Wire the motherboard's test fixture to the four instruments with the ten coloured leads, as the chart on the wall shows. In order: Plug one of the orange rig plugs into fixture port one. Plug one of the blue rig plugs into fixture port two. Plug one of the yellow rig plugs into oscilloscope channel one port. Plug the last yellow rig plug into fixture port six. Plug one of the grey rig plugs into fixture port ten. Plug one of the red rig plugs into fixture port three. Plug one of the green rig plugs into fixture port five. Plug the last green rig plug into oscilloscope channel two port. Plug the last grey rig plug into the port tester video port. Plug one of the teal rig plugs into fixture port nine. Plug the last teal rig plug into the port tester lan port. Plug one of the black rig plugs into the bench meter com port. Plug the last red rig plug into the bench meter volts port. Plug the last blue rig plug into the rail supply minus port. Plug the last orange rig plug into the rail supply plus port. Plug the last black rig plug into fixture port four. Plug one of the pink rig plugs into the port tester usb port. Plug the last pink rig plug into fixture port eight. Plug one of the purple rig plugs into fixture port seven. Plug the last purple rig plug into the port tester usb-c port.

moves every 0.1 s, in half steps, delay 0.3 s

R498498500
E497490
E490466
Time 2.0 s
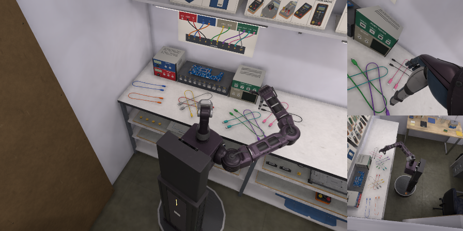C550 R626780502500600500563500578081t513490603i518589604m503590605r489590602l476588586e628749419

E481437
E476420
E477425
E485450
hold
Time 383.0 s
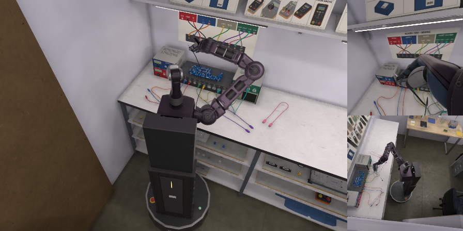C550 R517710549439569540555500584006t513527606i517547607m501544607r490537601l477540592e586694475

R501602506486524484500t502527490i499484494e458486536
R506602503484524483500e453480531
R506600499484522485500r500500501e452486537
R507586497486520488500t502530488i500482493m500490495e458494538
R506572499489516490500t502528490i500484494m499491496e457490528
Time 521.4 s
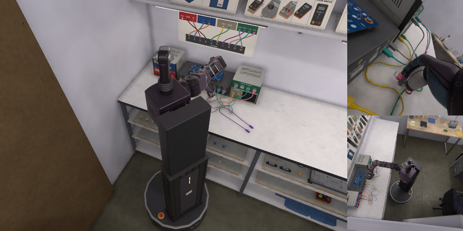C550 R555824568503600500588497453011t513527605i518551605m504550605r490546602l477547592e554732539

R521498550
R520498546
R517498539
R510498525
R507498515
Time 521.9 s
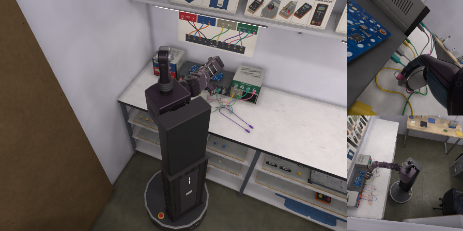C550 R558824575503600500588497453011t513527604i518551605m504550605r490546602l477547592e551734541

R503498508
R503498506
R504498504
R507500505
hold
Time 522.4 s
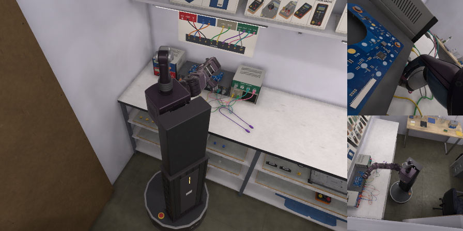C550 R561824582503600500588497453011t512528604i518551605m504550605r490546602l477547592e547736542

Rt504522491i500489496
Rt505525489i499487495m500490496r500498500l500498500
hold
hold
R500498504t506529487i499485494m500488496
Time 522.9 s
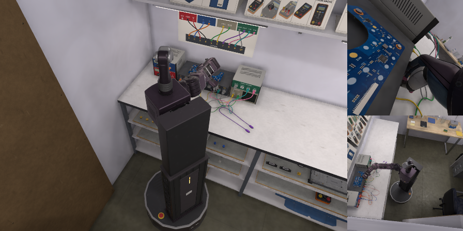C550 R562824582503600500588497453011t510528604i518550605m504551605r490546602l477547592e546737542

R503498508t507532483i499483493m500487495
R503498512t507533482i499482492m500486494
R505498514t507533482r500498500
R505498514
R507498511
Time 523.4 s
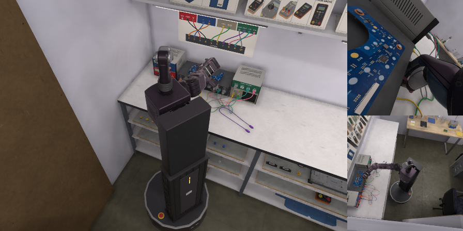C550 R562824583503600500588497453010t509529604i517551605m503552606r490545603l477545592e546737543

R505500512
R505500514
hold
hold
hold
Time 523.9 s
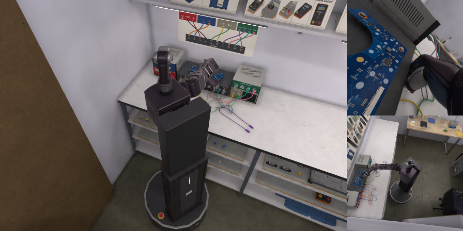C550 R563824584503600499588497453010t506529603i513551605m502552606r489545603l477545592e544738543

hold
R500498500t510532484i504481492m502487494
R500498496t508523490i504487495m501492496r500504500l499505501
R499498494t506501499i501503499m501504498r500514500l499511501
R500498498t503486501i499513500m500511499r500518500l499518500
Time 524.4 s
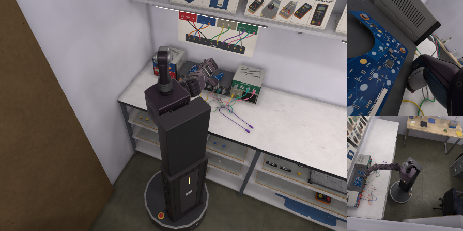C550 R563824585503600500588497453010t507529603i513551605m502552606r489545603l477545592e544739543

R497496494t504483501i500516500l501517499
R497490492t503483500i499515500m501513500r500509499
R497480488t501493500i499510500m501512500r500505499l501506499
R495472484500498502500t500499500i499503500m500509500
R488468477499496510500i500501500m500502500r500502500l500501500
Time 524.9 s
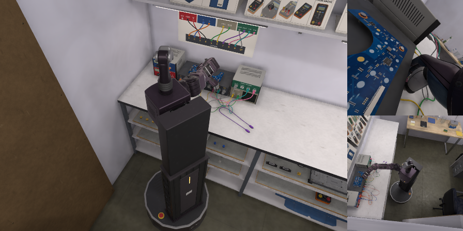C550 R563824584503600500588497453028t512519605i519560605m503558605r490561603l476562593e546737543

R477466468498494518500i500497500m500497500
R456464458498496528500
R436462454501500532500
R411464450505516536500
R393468447509536535500
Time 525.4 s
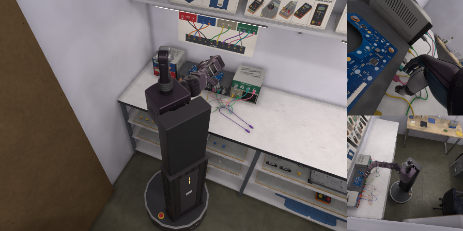C550 R560818580498600500589502455043t513513605i517568605m504569605r490566602l477568592e554731540

R383474444507558532500
R386480442500572524500
R398488439491582515500
R414492437484584503500e491498509
R434496438477586494500e487500511
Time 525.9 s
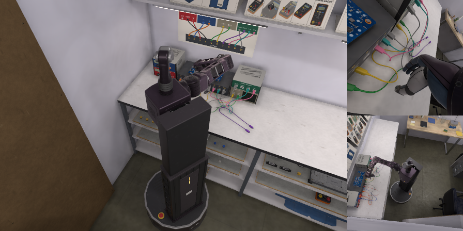C550 R541810570474596508579526444041t513513605i517566605m504566605r490566602l477568592e564724532

R452496438475584486500
R470500438472582480500
R483500441472580476500
R493502448474570478500
R502500458478558482500
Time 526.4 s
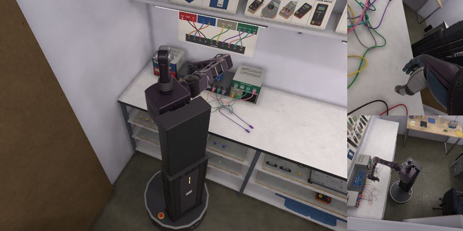C550 R519807554481597516517520403041t513513605i517566605m504566605r490566602l477568592e563724534

R507500467483540487500
R508500475487526491500
R503500486
R501500494498504498500
hold
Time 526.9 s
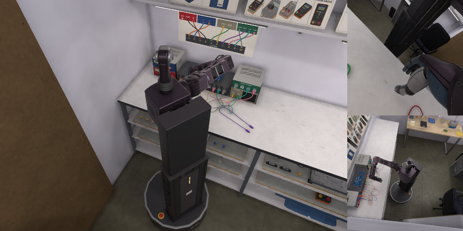C550 R519808542503600501466502406041t513513605i517566605m504566605r490566602l477568592e564725532

hold
R498500498
hold
hold
R498500498
hold
R498500498
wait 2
B499499497
B495495486
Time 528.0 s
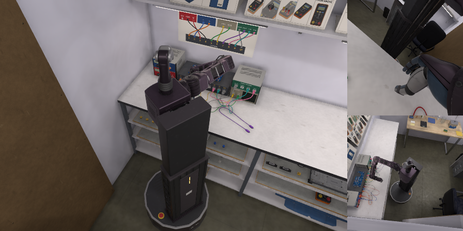C550 R519808540504600498461500408041t513513605i517566605m504566605r490566602l477568592e565725531

B490490471
B484485456
B480482445
B476479435
B474477429
B473476426
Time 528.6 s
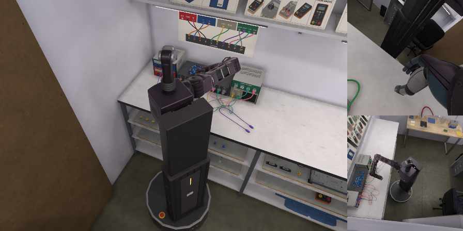C550 R532808536505600497454500411041t513513605i517566605m504566605r490566602l477568592e577725524

B474477428
B476479434
B479481442
B483485453
B488489466
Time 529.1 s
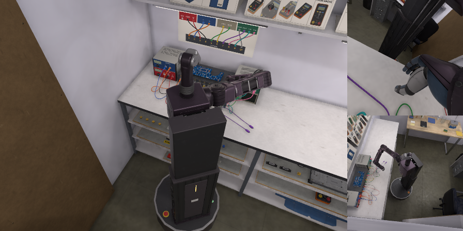C550 R572808515503600497433500426041t513513605i517566605m504566605r490566602l477568592e612725491

R495500503 B493494481
hold
hold
hold
hold
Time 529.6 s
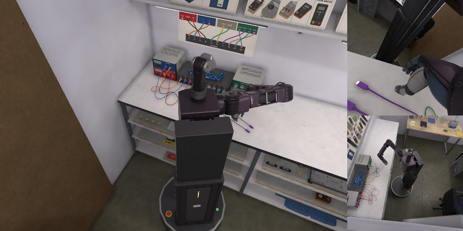C550 R593808497503600496422500437041t513513605i517566605m504566605r490566602l477568592e629725468

hold
hold
hold
hold
R482496509t500505500i500495501m500496501r500495500l500496500
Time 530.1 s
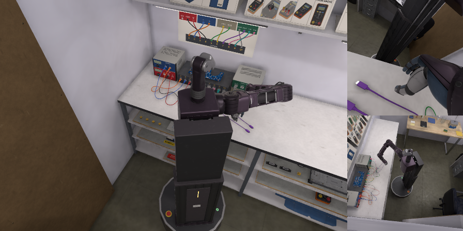C550 R592808497503600496422500437041t513513605i517566605m504566605r490566602l477568592e629725468

R470496517498500501500
R478508517497498507500t500501500i500498500m500498500l500496500
R505524508495496510500t500509498i500495499m500497499r500499500
R550540489494496509500t499501500i500499500m499498500
R584548471497496507500
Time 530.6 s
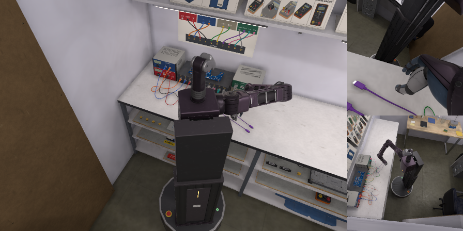C550 R590808499503600496422499437035t513516605i517563606m504563606r490563602l477565592e628726470

R589550464498498504500i500501500
R570548468
R543544479
R521536489
R507522496
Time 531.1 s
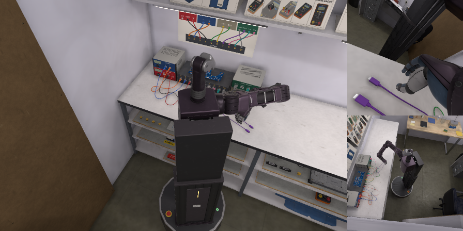C550 R602817495496600492424492435030t512518605i517561606m503561606r490562602l477563592e627729471

hold
R497500499500500500500
hold
hold
R504508495t500506500i500495500m500494500r500495500l500495500
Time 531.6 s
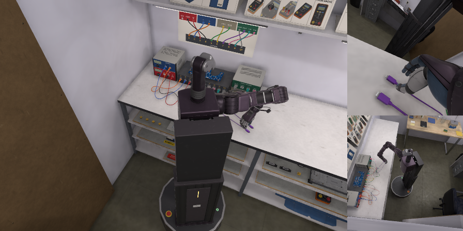C550 R608825492496600492424492436031t512518605i517561605m503561606r490562602l477563592e626733472

R508520490500498500500
R510530489t500506500i500495500m500494500r500495500l500495500
R507532493t500505500i500495500m500494500r500495500l500495500
R506530494t500504500i500495500m500494500r500495500l500495500
R502524496t500505500i500495500m500494500r500495500l500495500
R499514498t500505500i500495500m500494500r500495500l500494500
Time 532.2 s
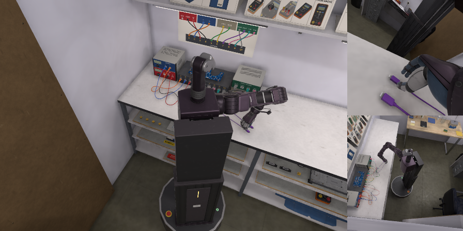C550 R609828491495600492425491435020t512523605i517556605m503555606r490557602l477559592e625735472

R499506498t500501500i500495500m501499499r500495500l500494500
R497506499t500505498i500498499m501497498r500493500l500493500
Rt501515494i500494497m501495497
Rt502524490i499489495m500492497
Rt503525489i499488495
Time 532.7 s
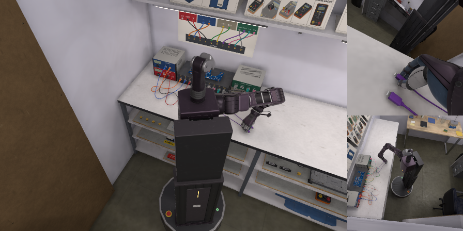C550 R610832490496600492425491435010t513527605i517550606m503549606r490549602l477550592e624738474

Rt502523490m500491496
Ri500487495
hold
hold
R498488497501500497500
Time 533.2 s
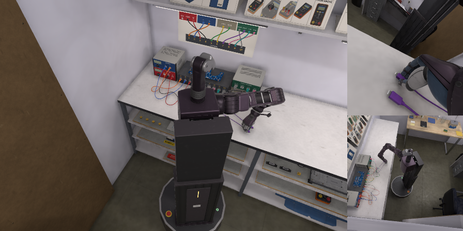C550 R611833491496600492425492435007t513530604i517550605m503549606r490544602l477545592e624738474

R498472497504500495500
R496450498506500491500
R494434499510500489500
R493418500512498485500
R494410502513498484500
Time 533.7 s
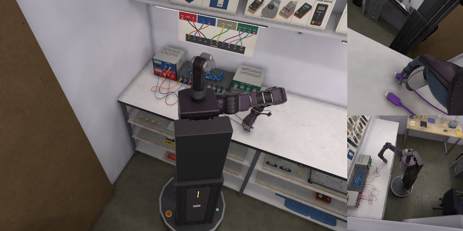C550 R611831490497600493425493435007t513530604i517550605m503549605r490544602l477545592e625736472

R495418503512500482500
R494432506512500485500
R494448506508500487500
R495464503506500491500
R497482502
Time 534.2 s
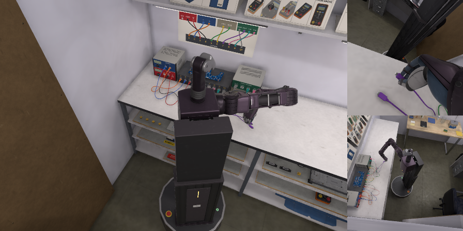C550 R610810491512599504425511434007t513530604i517550605m503549606r490544602l477545592e631723459

R498494501502500499500
hold
hold
hold
B502502504
B509509515
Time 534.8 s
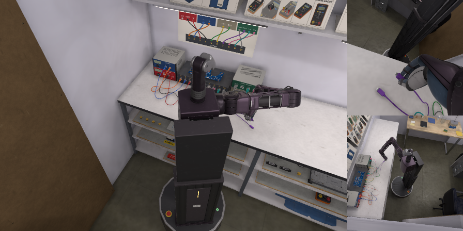C550 R610804492517598508426518435007t513530604i517550605m503549606r490544602l477545592e632720454

B518520530
B526530544
B533539557
B538545566
B540548571
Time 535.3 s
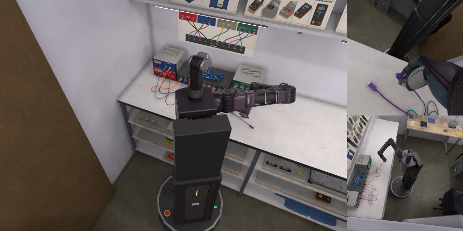C550 R601804501516598509430518431007t513530604i517550605m503549605r490544602l477545592e626720462

Rt501522491 B540548572
B538546569
B534540560
R503498495 B529533551
B521524537
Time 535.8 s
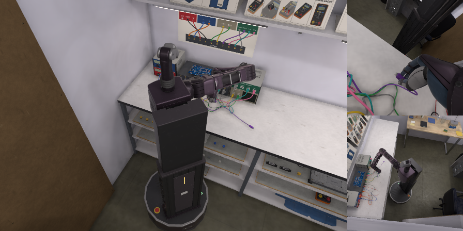C550 R551804538513598512449517416007t513530604i517550605m503549606r490544602l477545592e589720504

B512514522
hold
hold
hold
hold
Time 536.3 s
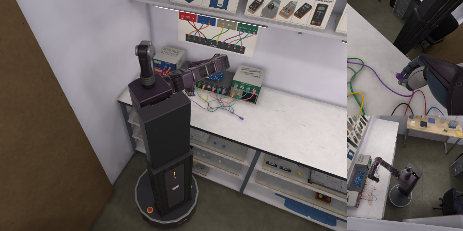C550 R520804552512598514462518409007t513530604i517550605m503549606r490544602l477545592e558720527

hold
hold
hold
hold
hold
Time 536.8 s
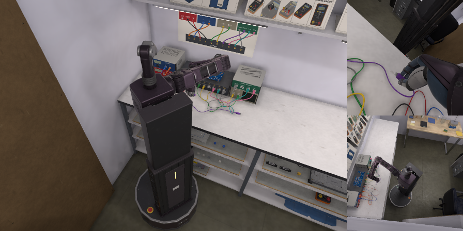C550 R521804551512598514462518409007t513530604i517550605m503549606r490544602l477545592e558720527

hold
R502500502502486500500
R507500505504472499500
R511502509508454501500
R518504512510440503500
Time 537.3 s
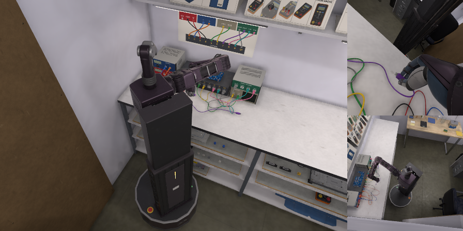C550 R521804551511598514462518409007t513530604i517550605m503549606r490544602l477545592e558720527

R524506517511426505500
R529506520509416505500
R532508526504412503500
R532510530498412502500
R532514532492422497500
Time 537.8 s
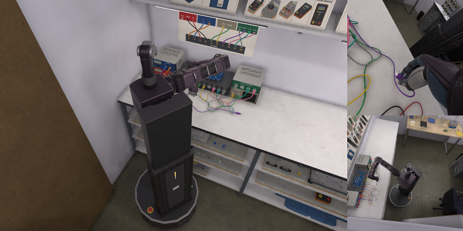C550 R526805555499597524507524403007t513530604i517550605m503549606r490544602l477545592e558720527

R532518532489432491500
R535524534486438488500e476514533
R542538543483440478500e458516552
R547550550484446470500e442520564
R540554545490464471500
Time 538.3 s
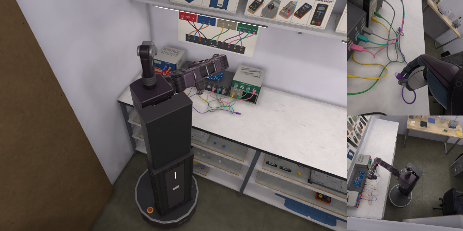C550 R534809562486598514566519428007t513530604i517550605m503549606r490544602l477545592e556722530

R533550534495482476500
R523540521498494484500
R514526512500498488500
R505514505
R500504500
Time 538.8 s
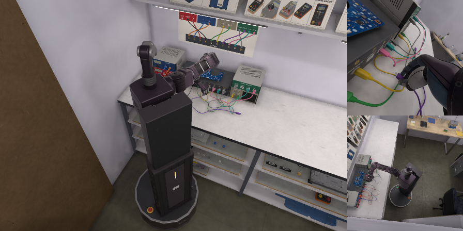C550 R544821572504600501588497452007t513530604i517550605m503549606r490544602l477545592e544727542

hold
hold
hold
hold
hold
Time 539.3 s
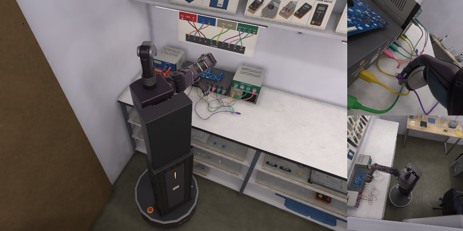C550 R546824573507600501588494452007t513530604i517550605m503549606r490544602l477545592e540730545

R500498500
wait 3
R506498513
R512498529
R518498542498498498500t500521491i499486494
R520498548
R520498546
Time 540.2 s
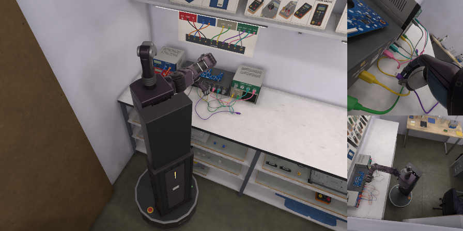C550 R546823574507600501588494452007t513530604i517550605m503549606r490544602l477545592e540730545

R517498538
R511498525
R508498513
R503500508
R503498506
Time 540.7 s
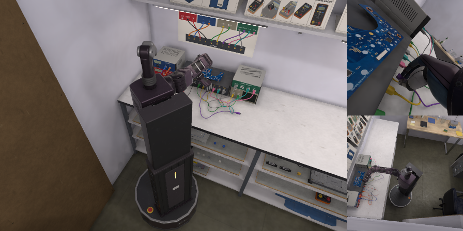C550 R551823585508600500588493453007t512530604i516550605m503549606r490544602l477545592e534734548

R503498506t504524489i501487495r500499500
R505498505
hold
hold
hold
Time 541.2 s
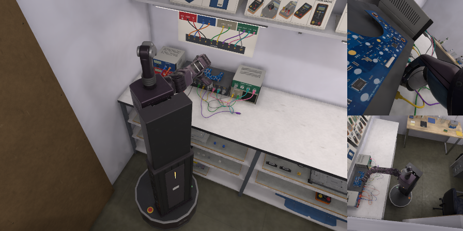C550 R553823587508600500588493453007t511530604i516550605m503550606r490544602l477545592e532735549

R500498500
R495498495
R490498481
R484498470
R482498466
